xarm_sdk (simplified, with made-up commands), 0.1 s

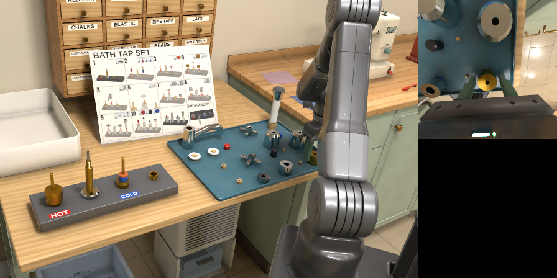R 126 -484 33, 0 0 -100, -66 -75 0, 54. Camera 158 769 760, 22 -83 -51, -95 -30 9
arm.set_servo_cartesian([125.7, -484.4, 32.6, 180.0, 0.1, -41.3])
arm.set_gripper_position(418)

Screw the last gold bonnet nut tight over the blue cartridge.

arm.set_servo_cartesian([125.5, -483.5, 33.0, 179.9, 0.1, -41.3])
arm.set_gripper_position(108)
